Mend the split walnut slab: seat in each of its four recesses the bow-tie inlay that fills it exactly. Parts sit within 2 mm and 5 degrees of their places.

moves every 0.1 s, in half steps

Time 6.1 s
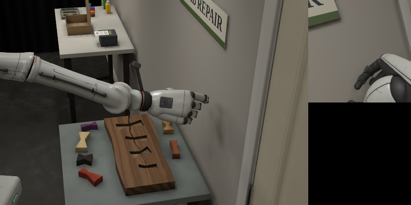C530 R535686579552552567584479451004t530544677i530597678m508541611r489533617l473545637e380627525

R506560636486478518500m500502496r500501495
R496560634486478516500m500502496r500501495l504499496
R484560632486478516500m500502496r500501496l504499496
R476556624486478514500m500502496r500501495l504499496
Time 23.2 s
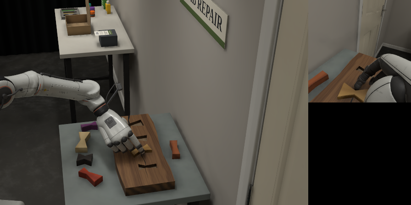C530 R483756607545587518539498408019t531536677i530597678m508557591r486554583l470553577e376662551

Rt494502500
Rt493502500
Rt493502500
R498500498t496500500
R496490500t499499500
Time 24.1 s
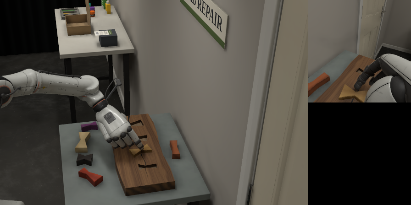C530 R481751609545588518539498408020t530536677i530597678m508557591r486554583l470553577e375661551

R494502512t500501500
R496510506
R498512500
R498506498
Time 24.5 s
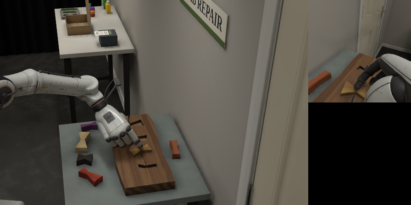C530 R481753611545587518539498408019t530537677i530597678m508557591r486554583l470553577e376662553

Ri499500500
hold
Ri498500499
R496500498i498500499
R482486502502494502500
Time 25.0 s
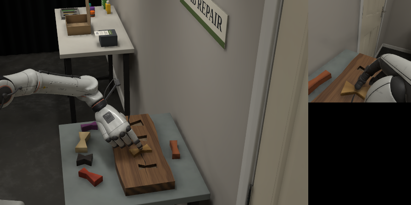C530 R480753611545587518540498408019t530537677i529597677m508557591r486554583l470553577e375662553

R466472505502488500500
R450472507502478500500i501500501
R440486509502468500500
R436494511502464500500
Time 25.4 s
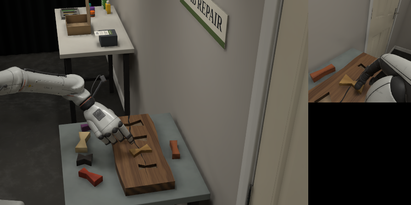C530 R469749614541587527557499418019t530537677i529597678m508557591r486554583l470553577e367656545

R436496511502464500500
R438496511502464500500
R438498509502464500500
R438498511502462502500
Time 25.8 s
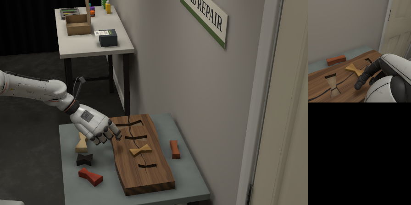C530 R457749617534586537575499434019t530537677i529597678m508557591r486554583l470553577e357651533

R438498511502462502500
R440502511502464502500
R440504511502464500500
R442506511502462500500
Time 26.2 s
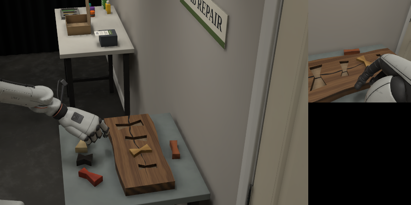C530 R441749620521586547592499461019t530537677i529597678m508557591r486554583l470553577e350650522

R442508511502462502500
R444512511500464502500
R446514511502466502500
R452516511502472502500
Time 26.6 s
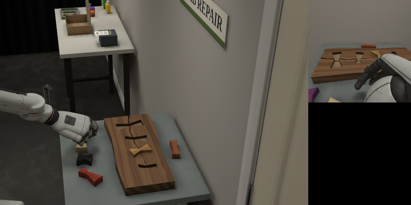C530 R428753623507585551599500487019t530537677i529597678m508557591r486554583l470553577e345649514

R464512507502480502500
R480506502
R494502498500496500500
hold
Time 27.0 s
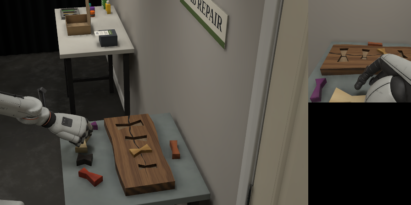C530 R424754624503585552600500493019t530537677i529597678m508557591r486554583l470553577e344650512

R502498498
hold
R500500500
R500510506
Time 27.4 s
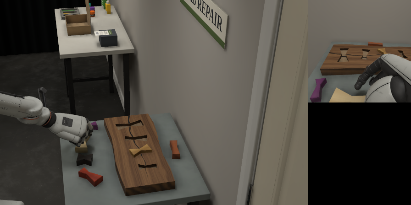C530 R424754625503585552600500494019t530537677i529597678m508557591r486554583l470553577e344650512

R500522512
R500532512
R500534510500498500500
R500528504
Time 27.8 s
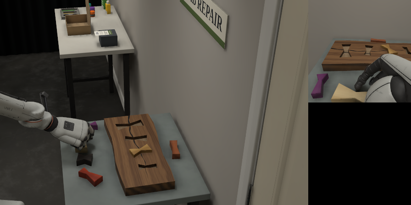C530 R424761628503586552600500495019t530537677i529597678m508557591r486554583l470553577e347649518

R500520500500500500500
hold
R500500500
hold
hold
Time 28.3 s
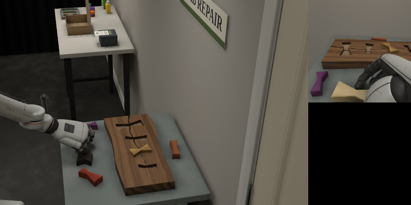C530 R424763628503586552600500494019t530537677i529597678m508557591r486554583l470553577e348649520

hold
hold
R500500498
R502500498
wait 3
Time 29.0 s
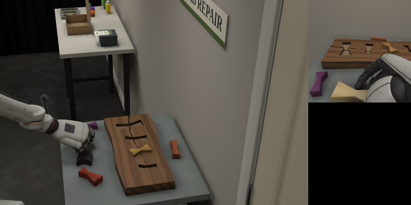C530 R424764628503586552600500494019t530537677i529597678m508557591r486554583l470553577e349649520

Rt499515500i502493501
Ri501485496
Rt499516499i501485496
Rt501513498i500485496
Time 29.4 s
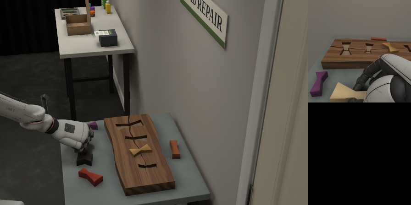C530 R424764628503586552600500494001t529549677i531586676m508557591r486554583l470553577e349649520

Rt501520496i499486495
Rt501525493i499486495
Rt501528491
Rt501528491
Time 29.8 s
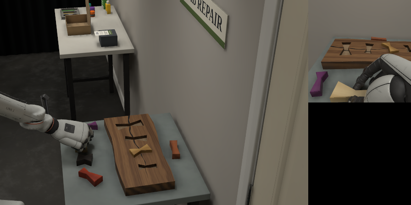C530 R424764628503586552600500494000t529554677i532589677m508557591r486554583l470553577e349649520

Rt503528490
hold
hold
R510478502500506500500
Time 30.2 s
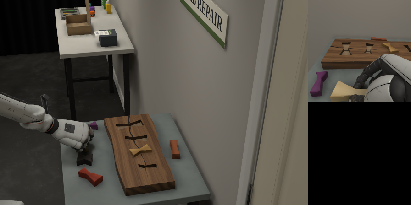C530 R425763628503586551600500494000t529557677i532591678m508557591r486554583l470553577e349649520

R520458508500512500500
R524454512500522500500
R526460514500532500500
R528468515500538500500
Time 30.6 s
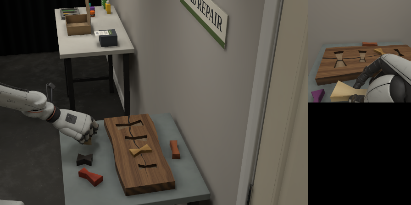C530 R430755630511586550598501478000t529557677i532591678m508557591r486554583l470553577e349650522

R532472515500538500500
R536478517500536500500
R540480519500538498500
R540486519500538498500
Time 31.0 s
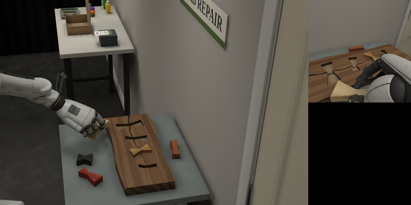C530 R439750634526586544585500448000t529557677i532591678m508557591r486554583l470553577e354651533

R540490519500536498500
R542494519500536500500
R542494519500538500500
R544496521500538498500
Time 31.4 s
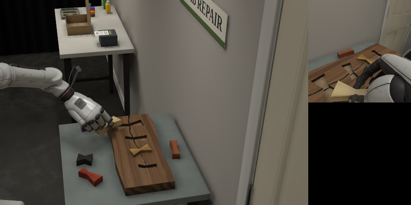C530 R449748639537586534567500426000t529557677i532591678m508557591r486554583l470553577e361656548

R544496521502536498500
R542496519502536498500
R544494519500536498500
R542494521500536498500
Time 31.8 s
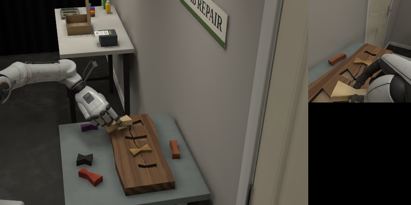C530 R459747643546586522544500410000t529557677i532591678m508557591r486554583l470553577e369666564

R542496521500536498500
R540496517500530498500
R536496513502522498500
R520496508502510498500
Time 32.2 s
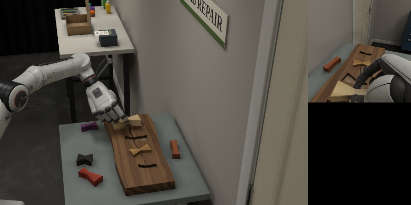C530 R467747646549586513525500403000t529557677i532591678m508557591r486554583l470553577e378681577

hold
hold
hold
hold
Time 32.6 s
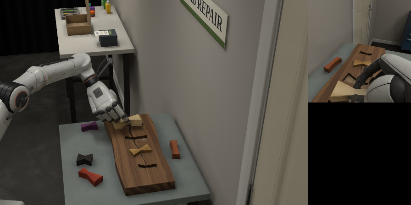C530 R468747647550586513525500403000t529557677i532591678m508557591r486554583l470553577e378682578

R504502516
R509508536
R509516544
R507518540
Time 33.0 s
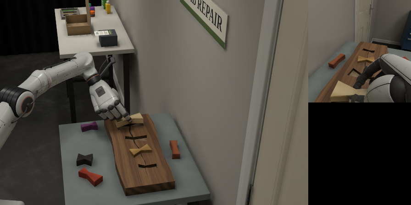C530 R469750655549586512525500403000t529557677i532591678m508557591r486554583l470553577e380690584

R504516524
R500514506
R500512498
R498510498
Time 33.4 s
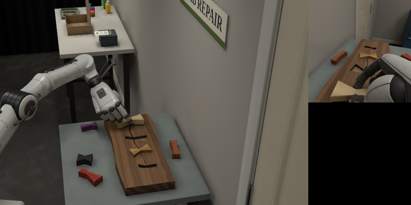C530 R470753657550586512525500403000t529557677i532591678m508557591r486554583l470553577e381696587

R498508498
R498506496
R498506496
R498506498
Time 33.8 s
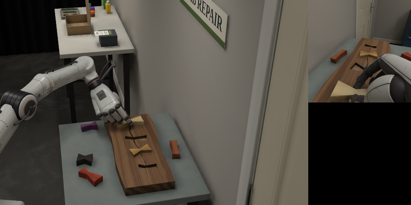C530 R470755657550586513525500403000t529557677i532591678m508557591r486554583l470553577e381695587

R498502498500502500500
hold
hold
hold
Rt507487500i500508500
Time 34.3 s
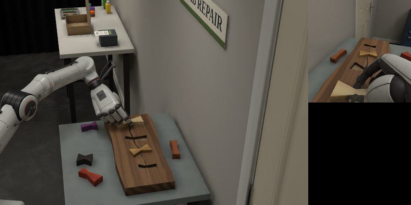C530 R470756657550586512524500403000t529557677i532591678m508557591r486554583l470553577e381696587

Rt513490498i500507499
Rt515491497i500507499
R500498498t505486499i500505500
Rt493487501i499500501
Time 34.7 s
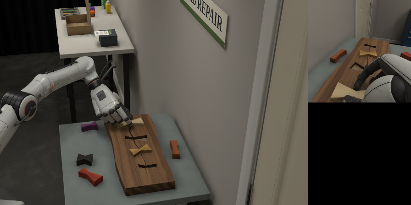C530 R470756657550586512524500403010t543546675i532599677m508557591r486554583l470553577e381696587

Rt488490502i498498501
Rt490496502
hold
Rt498500500
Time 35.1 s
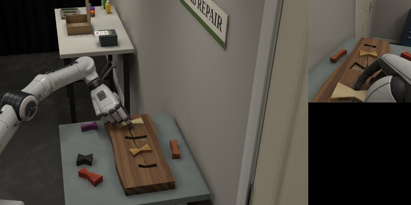C530 R470756657550586512524500403020t531536677i530597678m508557591r486554583l470553577e381696587

Rt498501500
R498498498
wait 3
Rt498499500
hold
R496500496t500498499
Rt502498499
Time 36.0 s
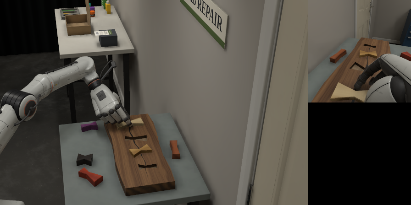C530 R470756657550586512524500403020t530536677i530597678m508557591r486554583l470553577e381696587

R498498498t503498500
Rt502499501
R498490498t499501501
R496480500
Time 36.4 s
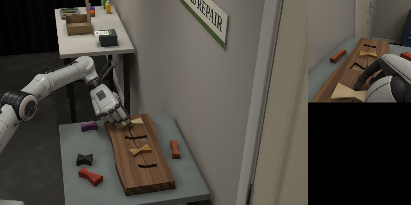C530 R469755657550586512524500403020t532535677i530597678m508557591r486554583l470553577e381696587

R494474504t498502500
R494480512
R494488516
R494498514
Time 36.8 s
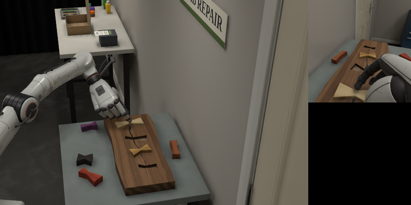C530 R468751660550586512524500403019t530536677i530597678m508557591r486554583l470553577e381700589

R496506510
R498512504
R498510500
hold
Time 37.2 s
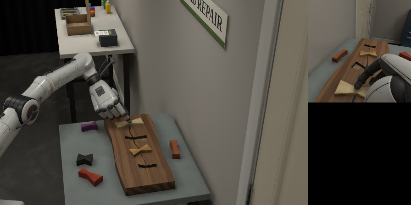C530 R468753661550586512524500403019t530537677i530597678m508557591r486554583l470553577e381702590

Ri499500501
Ri498500501
hold
R494494490i498500501
R488480474500506500500i498500500
R475472450502514498500i500501499
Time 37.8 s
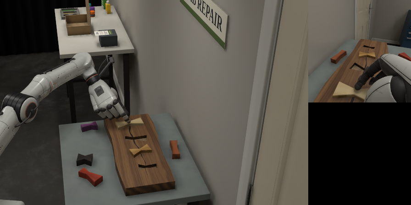C530 R467751659551586511522499403019t530537677i528597679m508557591r486554583l470553577e381699589

R465480425502526496500
R456490409502534496500i502501500
R456498407500536496500i501500500
R454498403498538496500
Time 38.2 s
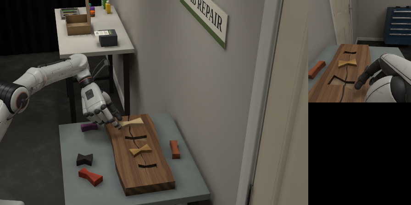C530 R460749643555584503504501400019t530537677i529597678m508557591r486554583l470553577e377683580

R456500405498538496500
R456500403498538496500
R456500403496538496500
R456500401496540496500
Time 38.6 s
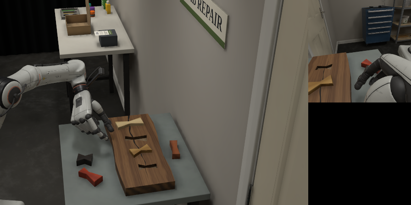C530 R450748619557581486474501403019t530537677i530597678m508557591r486554583l470553577e374674572

R456502405496540496500
R458508407496538496500
R458514405494538496500
R462518411494536496500
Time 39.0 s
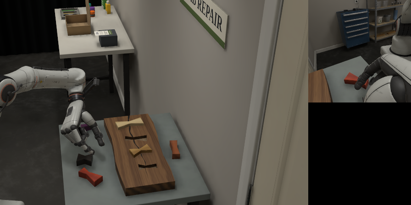C530 R441750598554578468449501414019t530537677i530597678m508557591r486554583l470553577e373667564

R467522425496534498500
R473520438496526500500
R481516452496518500500
R487510468498512500500
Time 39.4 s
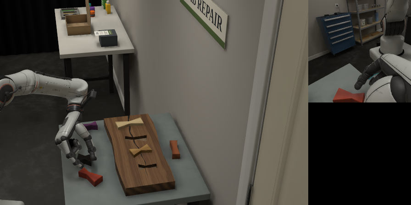C530 R435754583549576457434500425019t530537677i530597678m508557591r486554583l470553577e374665559

R494504486
hold
hold
R504510492500498500500
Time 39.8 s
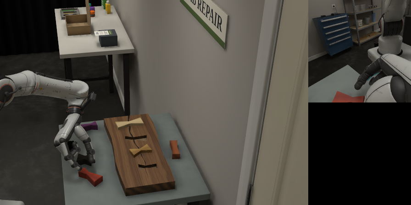C530 R434755582548576455432499427019t530537677i530597678m508557591r486554583l470553577e374665559

R510522484500496498500
R510530484
R506532488502498500500
R504526492
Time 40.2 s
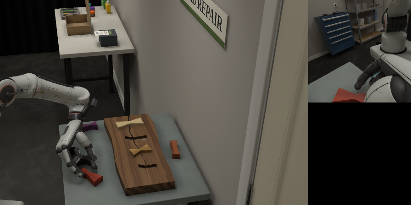C530 R436761579549575456434500425019t530537677i530597678m508557591r486554583l470553577e375666559

R502518496
hold
hold
hold
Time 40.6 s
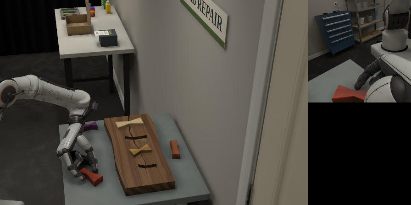C530 R436764579549575456434500425019t530537677i530597678m508557591r486554583l470553577e376666560

hold
Rt499511500i501493501
Rt499516500i501485496
Rt499517499i501485496
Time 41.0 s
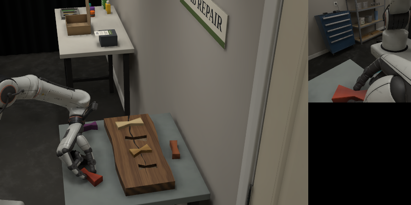C530 R436764579549576457434500425002t529548677i531586676m508557591r486554583l470553577e376666560

Rt501515498i500486495
Rt501517497i499486495
Rt502525493
Rt501528491
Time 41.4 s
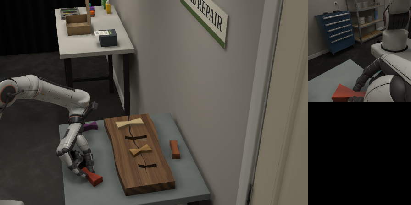C530 R436764579549576457434500425000t530553678i531585676m508557591r486554583l470553577e376666560

Rt500528490
Rt501528490i499485494
Rt503527490
hold
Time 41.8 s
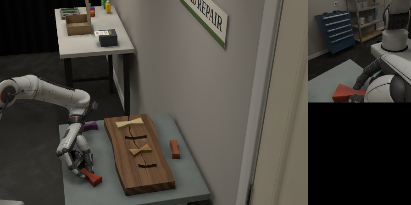C530 R436764579549576457434500425000t529557677i532589677m508557591r486554583l470553577e376666560

hold
R506476508500496500500
R514452518500490500500
R525438534500482500500
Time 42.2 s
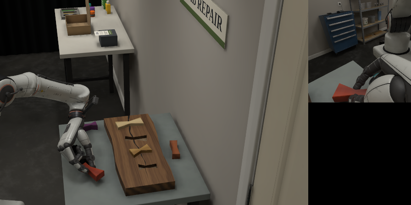C530 R439757582551576460438500422000t530557677i532589677m508557591r486554583l470553577e375665559

R535438547498474500500
R547448561498468498500
R553466569498466498500
R557482575498464498500
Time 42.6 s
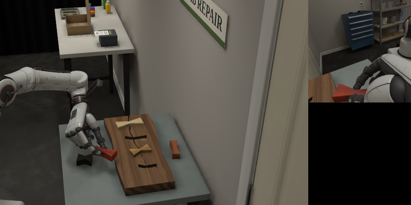C530 R450748597559576472458499409000t530557677i532589677m508557591r486554583l470553577e374667562

R559492575500464498500
R559496575500464498500
R557496575500464498500
R553496569502468498500
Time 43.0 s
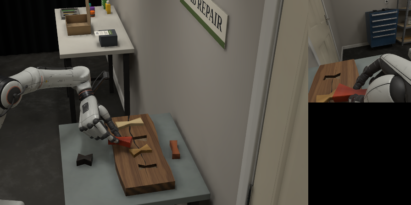C530 R463747614564576487482499402000t530557677i532589677m508557591r486554583l470553577e376672568

R545496557502474498500
R535496543502480498500
R525498532502486498500
R512498516502492498500
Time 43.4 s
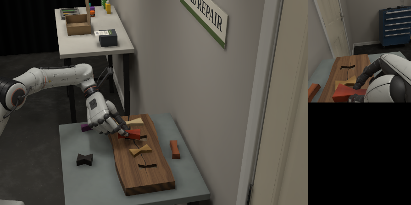C530 R470747624565576496494499400000t530557677i532589677m508557591r486554583l470553577e378676572

hold
hold
hold
R510504512500496498500
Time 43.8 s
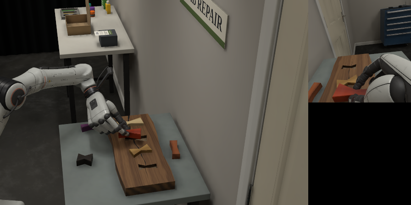C530 R470747624565576497495500400000t530557677i532589677m508557591r486554583l470553577e378676572

R520512526500494496500
R523520532500494498500
R520520528500494498500
R512518516
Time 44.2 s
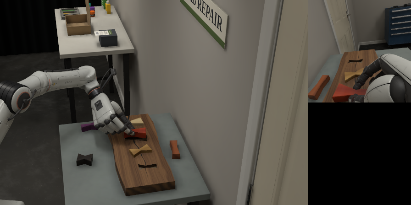C530 R475751631567575499499499400000t530557677i532589677m508557591r486554583l470553577e381682577

R504516504
R498512498
R498510498
R498508498
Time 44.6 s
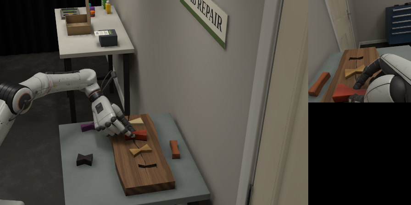C530 R475754632567574499500499400000t530557677i532589677m508557591r486554583l470553577e381683578

R498506498
R498506498
R498508498
hold
